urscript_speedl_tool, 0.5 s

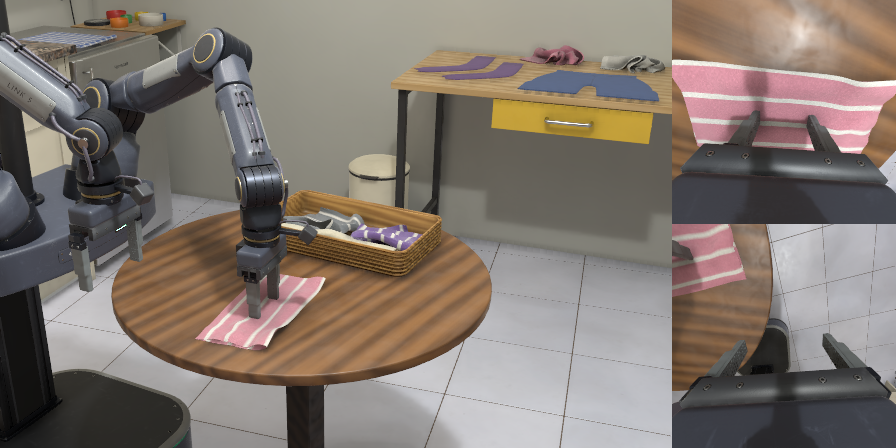R -361 583 1198, 1 100 0, -45 0 -90, 110. L -131 716 1330, 0 100 0, -36 0 -93, 68. Camera 731, 0 39 92, 100 0 0

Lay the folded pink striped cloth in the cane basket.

speedl(in_tool([-0.006, 0.003, -0.007, 0.00, 0.00, 0.01]), a=5) # right
rq_move(1) # right
speedl(in_tool([-0.001, 0.000, 0.004, 0.00, 0.00, 0.00]), a=5) # left
rq_move(98) # left
